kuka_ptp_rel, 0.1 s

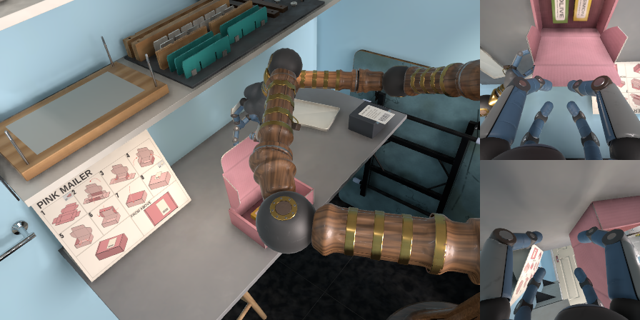R joints 59 60 -74 71 108 -77 -105, 787 -326 1011, 18 79 -58, -35 60 72, 99, tips 0 -60 179, 60 0 179, 0 59 179, -59 0 179. L joints 7 88 -79 92 63 -84 9, 738 -219 1217, 44 -24 -87, -19 92 -35, 50, tips 0 34 179, 35 0 179, 0 -35 179, -34 0 179. Torso joints 416. Base. Camera 426 672 1940, 29 -68 -67, -95 -28 -13

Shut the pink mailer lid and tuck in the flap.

R: PTP_REL {A1 -2.11, A2 0.03, A3 0.47, A4 -1.22, A5 -0.32, A6 0.85, A7 0.31}
R: GRIP(99.7)
L: PTP_REL {A1 -0.05, A2 0.01, A3 -0.01, A4 -0.03, A5 -0.01, A6 -0.01, A7 0.01}
L: GRIP(49.8)
